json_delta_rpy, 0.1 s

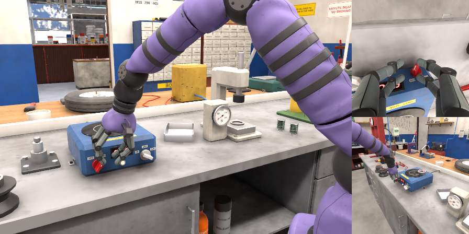R 648 -123 74, 33 -1 -94, 69 69 24, 24, tips 18 -20 147, 18 20 146, -18 20 146, -18 -21 147. Camera 259 547 391, 27 -93 -26, -96 -28 0

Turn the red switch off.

{"arm": {"position": {"x": 3.2, "y": 2.3, "z": -5.5}, "rotation": {"roll": 2.9, "pitch": -2.8, "yaw": -0.2}, "thumb": {"thumb_x": 0.0, "thumb_y": 1.0, "thumb_z": 0.0}, "ring": {"ring_x": 0.0, "ring_y": 0.9, "ring_z": -0.1}}}
